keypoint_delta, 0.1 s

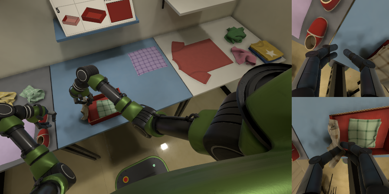R -341 708 373, -7 100 -3, 92 7 38, 0, tips 0 -6 143, 12 8 145, -12 7 145. L -522 730 264, 0 100 -1, 65 0 76, 14, tips 0 16 146, 12 -15 146, -12 -15 147. Base. Camera 842, 0 86 50, 100 0 0

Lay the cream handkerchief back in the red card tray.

R512509504494500498494501498t500509496i500492497m500492497 L500500500504500504498500497t500500499i500500500m500500500 B500500500
